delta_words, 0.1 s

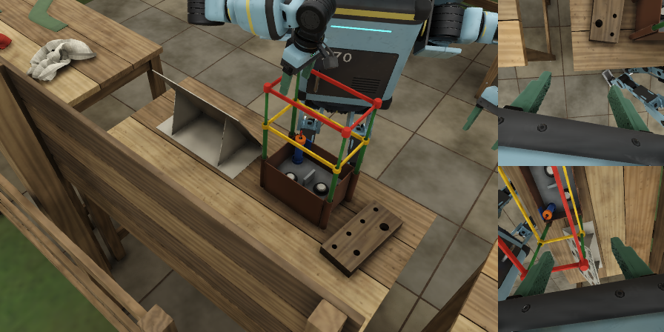R 117 669 855, -13 99 11, -67 0 -74, 80. L 629 805 796, -24 96 -17, -57 0 82, 80. Base. Camera 1195, 0 76 65, 100 0 0

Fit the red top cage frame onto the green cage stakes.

R left 30 up 31 away 19 tipaway 0 L right 0 tipaway 0 B500500500
